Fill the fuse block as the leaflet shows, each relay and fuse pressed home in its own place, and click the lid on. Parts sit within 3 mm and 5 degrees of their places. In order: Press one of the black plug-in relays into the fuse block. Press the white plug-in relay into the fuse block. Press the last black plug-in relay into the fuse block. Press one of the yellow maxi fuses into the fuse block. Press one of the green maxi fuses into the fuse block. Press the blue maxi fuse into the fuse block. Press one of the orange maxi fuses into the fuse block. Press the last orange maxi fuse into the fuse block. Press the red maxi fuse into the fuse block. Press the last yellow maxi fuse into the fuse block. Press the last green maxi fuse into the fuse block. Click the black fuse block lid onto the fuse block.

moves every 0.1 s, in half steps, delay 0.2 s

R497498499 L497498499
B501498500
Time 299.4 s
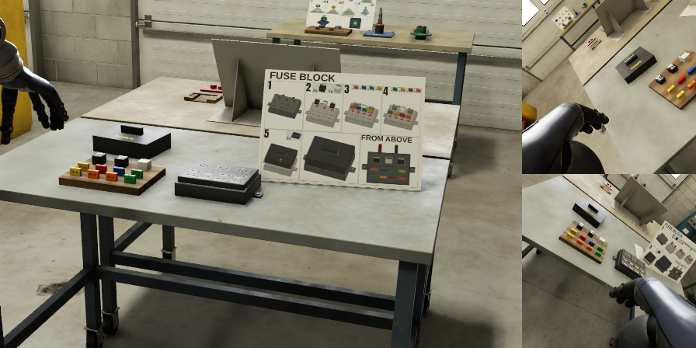C520 R391603584500600500541500591096t515488623i521606624m504606625r487607622l472604602e353613525 L325594669500600500459500409096t515512623i521394624m504394625r487393622l472396602e274600614

B503494500
R501500497 B506487500
R503502498 L503500498 B509480500
B512474499
B515469499
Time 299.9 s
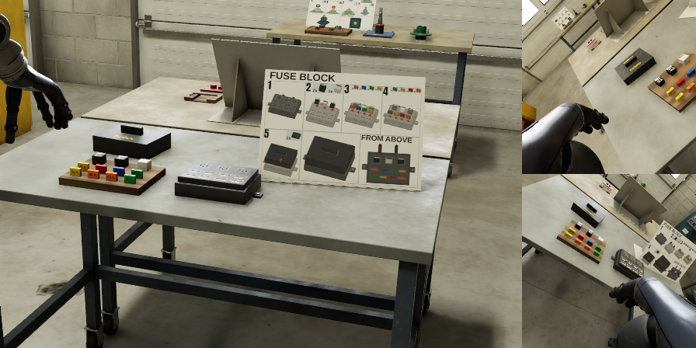C520 R396602585500600500541500591096t515488623i521606624m504606625r487607622l472604602e360613525 L330594670500600500459500409096t515512623i521394624m504394625r487393622l472396602e280600614

B517463499
B519458499
B522453499
B524449499
B525445499
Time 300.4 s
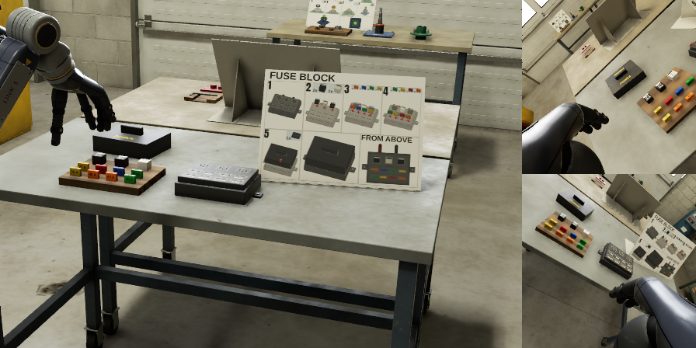C520 R420602585500600500541500591096t515488623i521606624m504606625r487607622l472604602e383613525 L354594669500600500459500409096t515512623i521394624m504394625r487393622l472396602e303600614

B527442499
B528440499
B529438499
B529436499
B530435499
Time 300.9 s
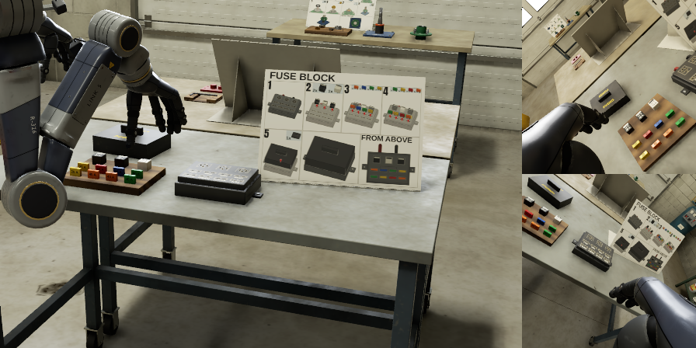C520 R456603584500600500542500591096t515488623i521606624m504606625r487607622l472604602e418613525 L391594670500600500458500409096t515512623i521394624m504394625r487393622l472396602e339600615

B530435499
B530436499
B529438499
B528439499
B527442499
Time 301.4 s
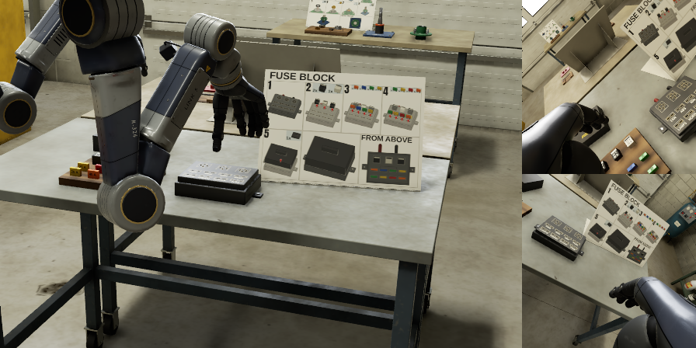C520 R495603584500600500542500591096t515488623i521606624m504606625r487607622l472604602e457613525 L431594669500600500458499409096t515512623i521394624m504394625r487393622l472396602e378600615

B526445499
B524449499
B521453499
B519457499
B517462499
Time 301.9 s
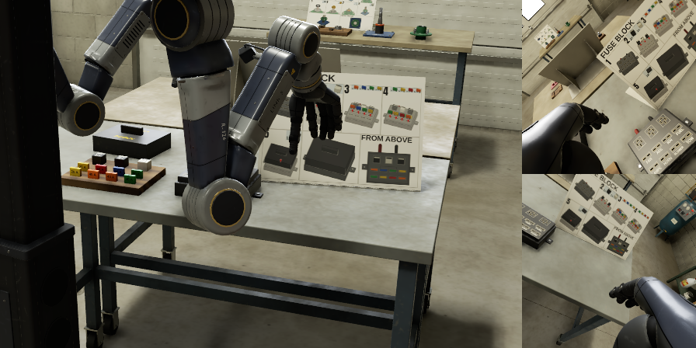C520 R528603584500600500542500591096t515488623i521606624m504606625r487607622l472604602e489613525 L464594669499600500458499409096t515512623i521394624m504394625r487393622l472396602e411600615

B515468499
B512475500
B509481500
B506486500
B504493500
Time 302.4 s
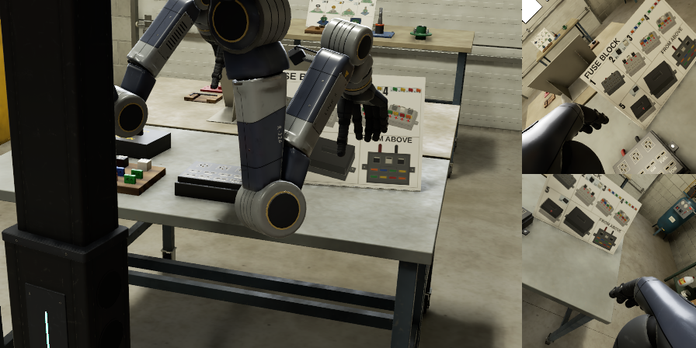C520 R546603583500600500542500591096t515488623i521606624m504606625r487607622l472604602e505613525 L481594669499600500458499409096t515512623i521394624m504394625r487393622l472396602e427600615

hold
hold
hold
hold
hold
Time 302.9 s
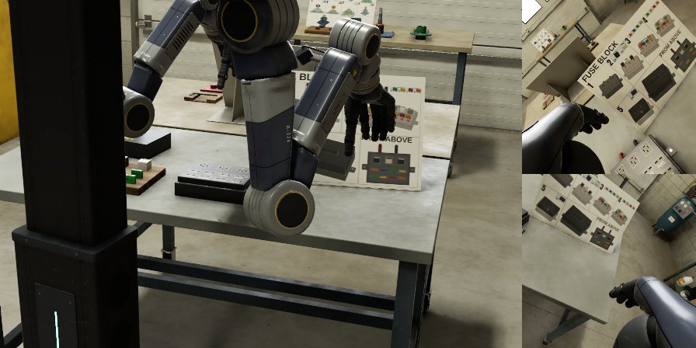C520 R547602584500600500542500591096t515488623i521606624m504606625r487607622l472604602e509613525 L483594669500600500458500409096t515512623i521394624m504394625r487393622l472396602e431600615

hold
Lr500502500
Li501500500m501500500r500520501l501508504
Li502500500r501551487l503537506
Li502500500m502500500r502561457l507561486
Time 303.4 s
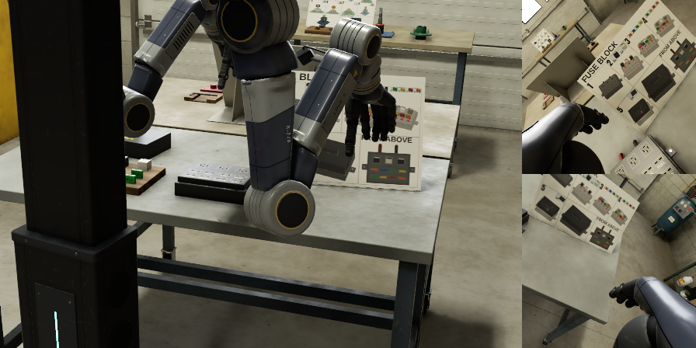C520 R548603583500600500542500591096t515488623i521606624m504606625r487607622l472604602e510613525 L484594669500600500458500409096t515512623i521394624m504394625r487400622l472398603e431600615

Lr502540448l506552460
Lr502513464l504525456
Lr501501488l500503472
Lr500500498l500500492
L494500499t500496501i500507501m500504500r500500496l500499496
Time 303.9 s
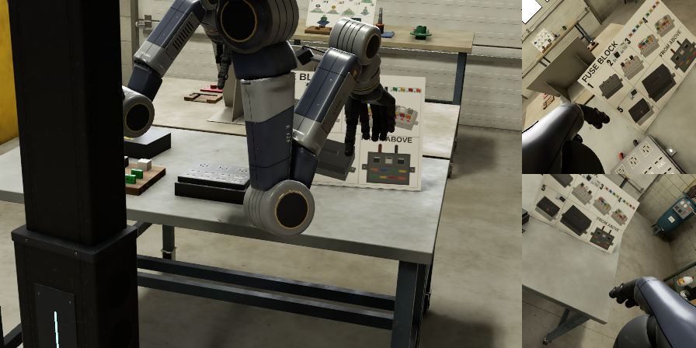C520 R548603583500600500542500591096t515488623i521606624m504606625r487607622l472604602e510613525 L484594669500600500458500409096t515512623i523394624m506394625r490460570l479462566e431600615

L483504506t500488501i500515501m500512500
L467512515i501514500m500512500
L444522527500498500500t500487500i501511500m500512500
L424530537500496500500t500488500i500512500m500512500
L416534543502496499500t500487500i500513500m500512500
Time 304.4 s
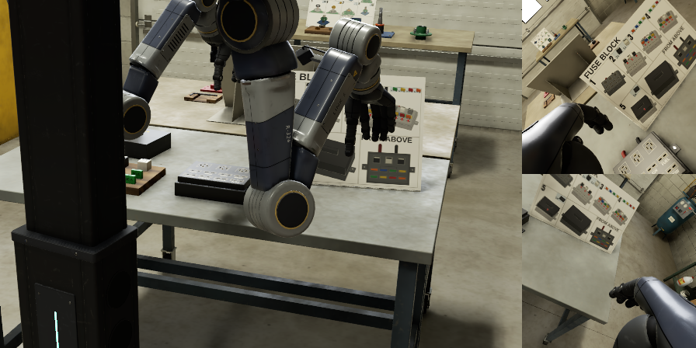C520 R548603583500600500542500591096t515488623i521606624m504606625r487607622l472604602e510613525 L477597673499600500458499409075t515499624i524411625m506407625r490460566l478461560e427603614

L411536543502496499500t500487500i500511500m500512500
L411536543500494500500t500490500i500505500m500510500
L414536544500494500500t500497500i500503500m500505500
L414536544502494499500t500498500i500501500m500503500
L414536544503494501500t500498500i500502500
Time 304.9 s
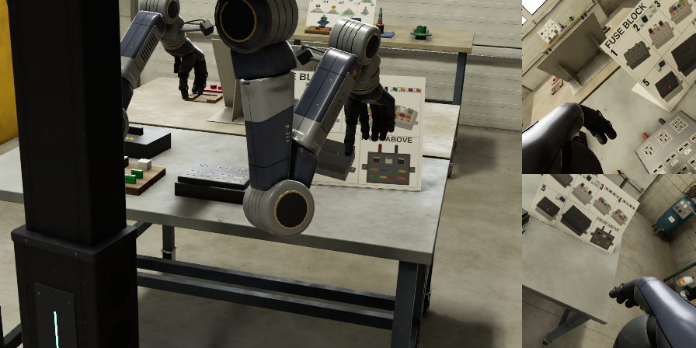C520 R548603583500600500542500591096t515488623i521606624m504606625r487607622l472604602e510613525 L454607685500600500462500407043t515482624i524425625m506424625r490460566l478461560e417607610

L413538542503494501500t500489498i499506499m500506498r500499498l501500498
L413538542502494499500t500497500i500501500m500502500r500499500l501500500
L415544541500494500500t500502500i500498500m500499500r500500501l500500501
L419548541500494500500l500500501
L424556537503494501500
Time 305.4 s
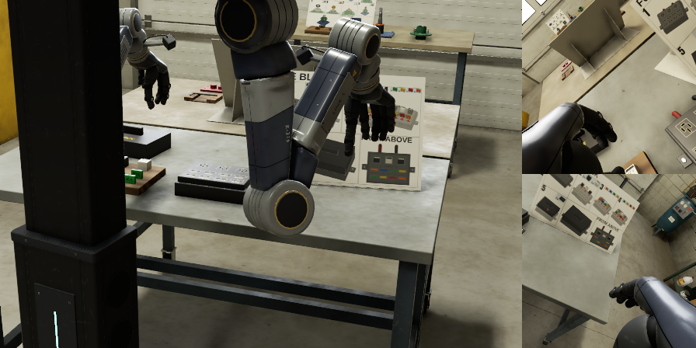C520 R548603583500600500542500591096t515488623i521606624m504606625r487607622l472604602e510613525 L432617696501600501467501406033t515477624i523429625m506428625r490460565l479461559e412609609

L430562536503494501500
L439572530
L449578524502496499500
L465576516
L479566509503496501500
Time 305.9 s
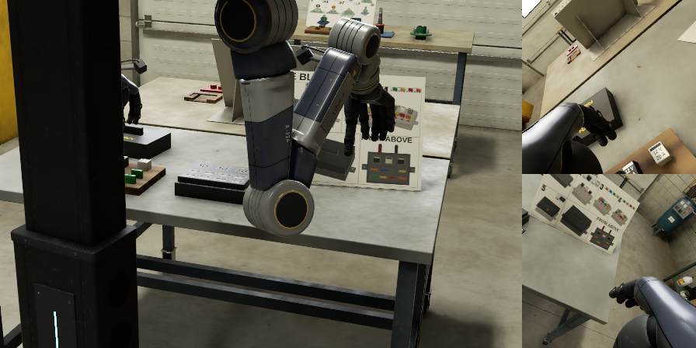C520 R548603584500600500542500591096t515488623i521606624m504606625r487607622l472604602e510613525 L412637707501600501472501404040t515481624i524426625m506426625r490460566l479461560e407609609

L491548501
L496528498
L499512498
hold
hold
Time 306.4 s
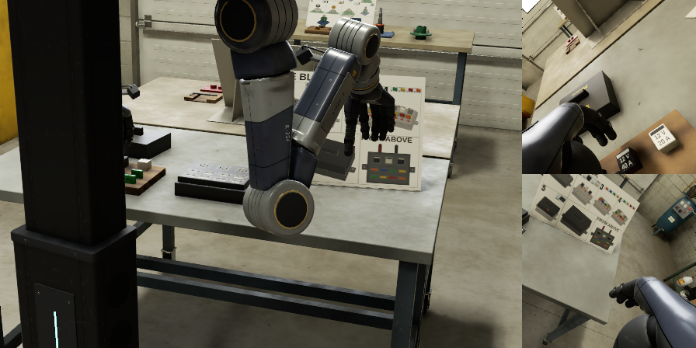C520 R548603584500600500542500591096t515488623i521606624m504606625r487607622l472604602e510613525 L409648708500600502473502404040t515481624i524426625m506426625r490460566l479461560e406610607

hold
hold
L501498497
hold
L501496497
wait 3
L499518498
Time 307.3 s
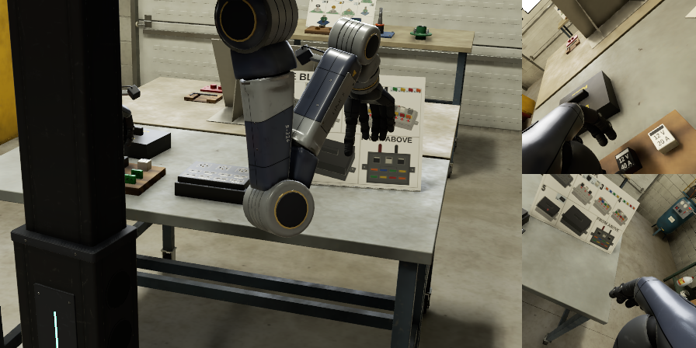C520 R548603584500600500542500591096t515488623i521606624m504606625r487607622l472604602e510613525 L409648708500600502473502404040t515481624i524426625m506426625r490460566l479461560e406610606

L499536498
L499540498
L499536498t500496500i500504500m500503500
L499528498t500488500i500511500m500511500
L499518498i500511500m500511500
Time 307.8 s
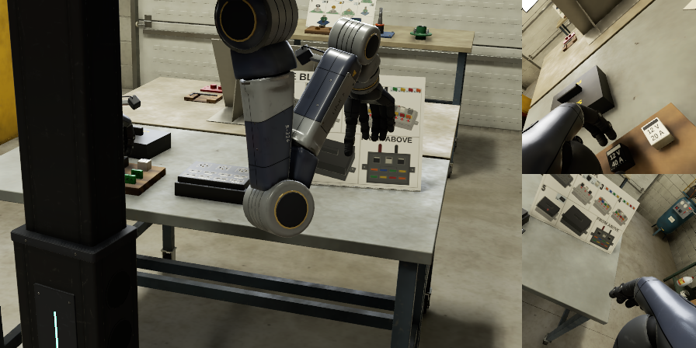C520 R548603584500600500542500591096t515488623i521606624m504606625r487607622l472604602e510613525 L410655708500600502473502404040t515481624i524426625m506426625r490460566l479461560e406610606

L499506498500498500500t500499500i500501500m500501500
Lt501493498i499501499m500500499r500500498l500500499
Lt501485496i499505498m500504498r500500497l500500497
L499502498t502482495i499509498m500508497r500500497l501500497
L499498498r500500497
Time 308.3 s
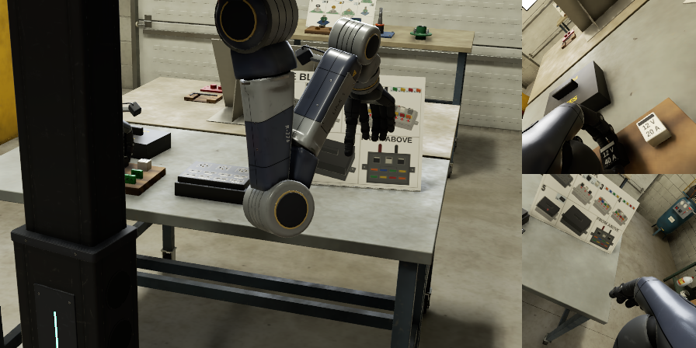C520 R548603583500600500542500591096t515488623i521606624m504606625r487607622l472604602e510613525 L409659708500600502474502403024t515472624i523433625m506433625r490460565l479461558e406610605

L499488498t502483495i499510497m499509497r500500497l501499498
L499476498r500500497l500500498
L500462500r500500497l500500498
L503454498r500500497l500500498
L519450492
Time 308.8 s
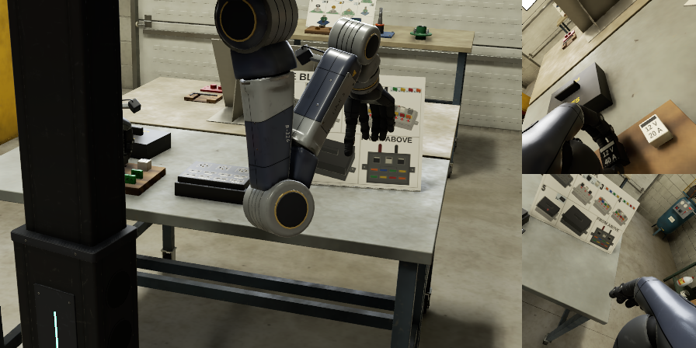C520 R548603584500600500542500591096t515488623i521606624m504606625r487607622l472604602e510613525 L409654708500600502474502403023t515472624i524434625m506434624r491460560l479461555e406610606

L539450487t501482495i499509498r500499498l500499498
L566462481
L587478477
L599490472m500508497r499499499l500499499
L600496471
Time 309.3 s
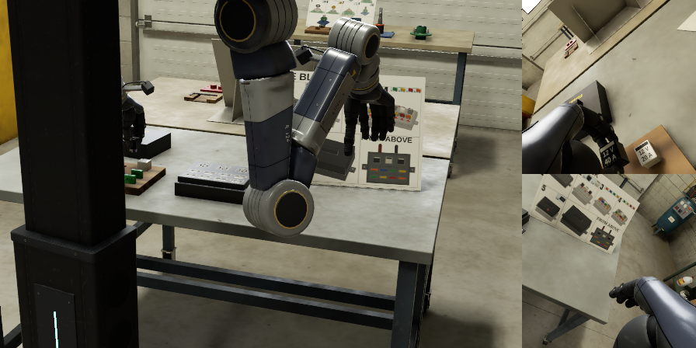C520 R548603584500600500542500591096t515488623i521606624m504606625r487607622l472604602e510613525 L423644704500600502474502403023t515472624i524434625m506434625r491459557l479459552e409611604

L600500471500502500500
L600498471r500498499
L600498471
L601498473
L601498473
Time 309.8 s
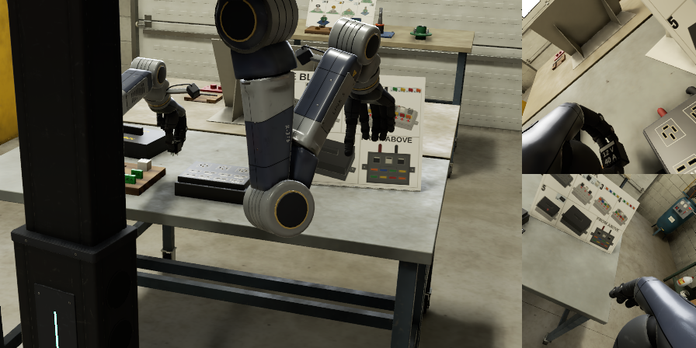C520 R548603583500600500542500591096t515488623i521606624m504606625r487607622l472604602e510613525 L451644697500600502473502404023t515472624i524434625m506434625r490457556l478459551e413611601

L600500471
L599498472
L594498472
L582502476
L568506480
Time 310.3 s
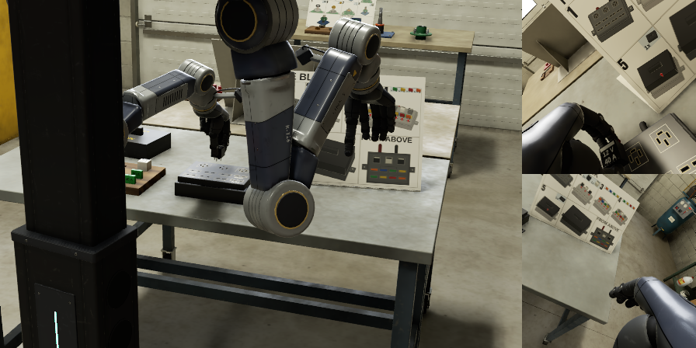C520 R548603583500600500542500591096t515488623i521606624m504606625r487607622l472604602e510613525 L479644690500600502473502404023t515472624i524434625m506434625r490457556l478459551e421608605

L542512487
L519516492
hold
L499502498
hold
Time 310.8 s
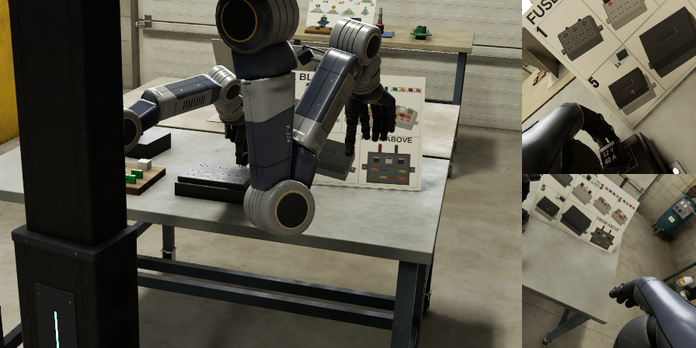C520 R548603583500600500542500591096t515488623i521606624m504606625r487607622l472604602e509613525 L490647687500600502473502404023t515472624i524434625m506434625r490457556l478459551e426606606

hold
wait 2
L496498500
hold
hold
L496500498
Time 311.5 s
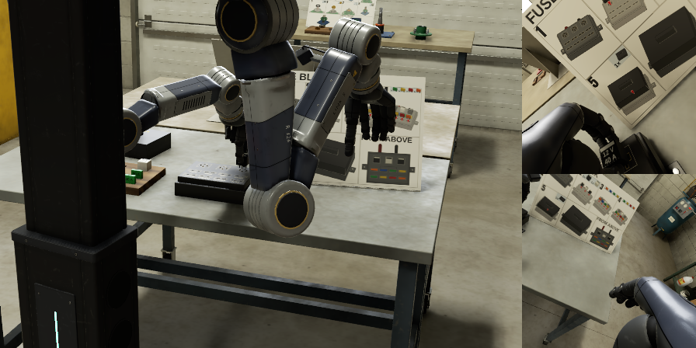C520 R548603583500600500542500591096t515488623i521606624m504606625r487607622l472604602e509613525 L490647687500600502473502404023t515472624i524434625m506434625r490457556l478459551e426606606

hold
hold
L500500500499498498500
L500504500
L499506498
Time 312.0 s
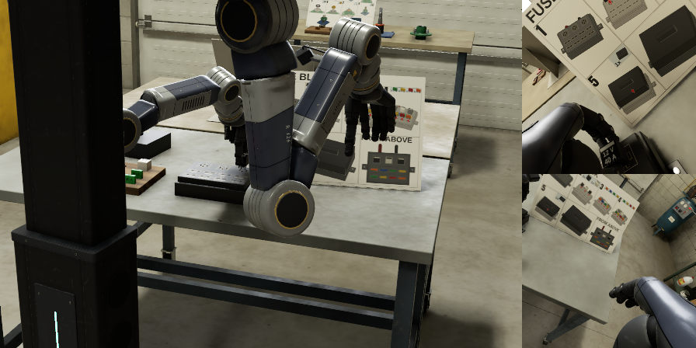C520 R548603583500600500542500591096t515488623i521606624m504606625r487607622l472604602e509613525 L489647687500600502474502403023t515472624i524434625m506434625r490457556l478459551e426606606

L497508499
L497510499
L497510499
L496508498
hold
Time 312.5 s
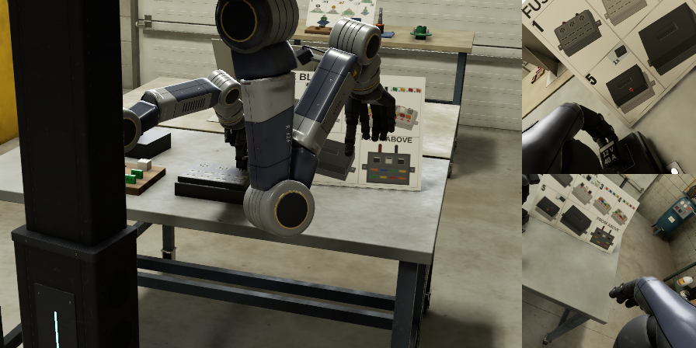C520 R548603583500600500542500591096t515488623i521606624m504606625r487607622l472604602e509613525 L490649687501600502474502403023t515472624i524434625m506434625r490457556l478459551e426606606

hold
L496516498t503471488i498516495m500513495
L496526498498500501500t505459479i497522491m499520491
L495530496497500502500t506458478i497523491
L495534496t506459479
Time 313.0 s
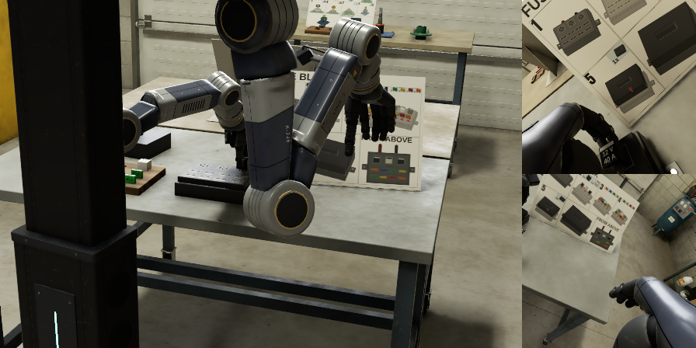C520 R548603583500600500542500591096t515488623i521606624m504606625r487607622l472604602e509613525 L490650687501600502474502403022t515471623i524435625m506434624r490457556l478459551e426606606

L493536497t506459479i497522492m500521491
Lm500520491
L493514497
L493502497498500501500
L494498499
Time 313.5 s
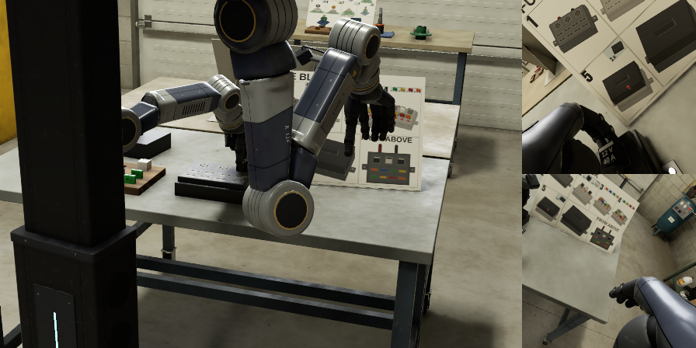C520 R548603583500600500542500591096t515488623i521606624m504606625r487607622l472604602e509613525 L490652687501600502474502403021t514471623i524435625m505434624r490457556l478459551e426606607

L496496498
L496494498t506459480i497520492m500519492
Lt506460481
Lt506461482i497520493m500518492
L496496498t505462482i497519493
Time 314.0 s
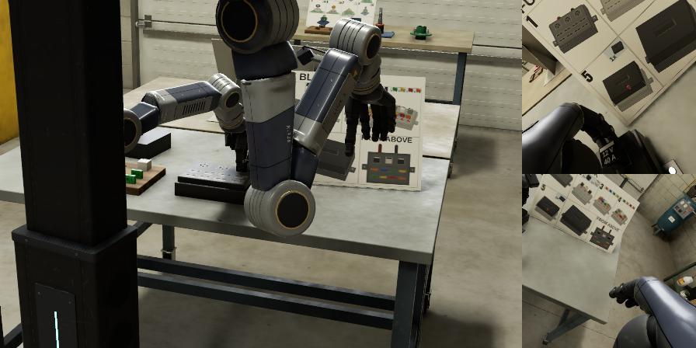C520 R548603584500600500542500591096t515488623i521606624m504606625r487607622l472604602e510613525 L490651687501600501474501403022t515471624i524435625m505434625r490457556l478459551e426607606

Lt503471488i498514495m500514494
L496500498t501490497i499505498m500505498
L496502498t500501500i500499500m500499500
Lt500502500i500498500m499498500
Lt500503500i500497500m499497500
Lt500504500i500497500m500497500
Lt500503500
